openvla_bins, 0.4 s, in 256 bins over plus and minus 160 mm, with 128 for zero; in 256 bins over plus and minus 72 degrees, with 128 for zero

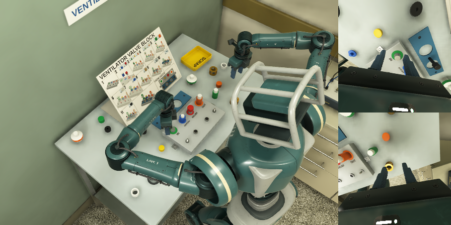R 324 -189 1534, 1 57 82, 75 -54 37, 41. L -8 66 1433, 6 57 82, -4 -82 57, 49. Base. Camera 1299, -1 -58 -82

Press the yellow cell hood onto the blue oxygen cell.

128 128 128 128 128 128 96 110 173 121 128 122 126 114 128 128 128
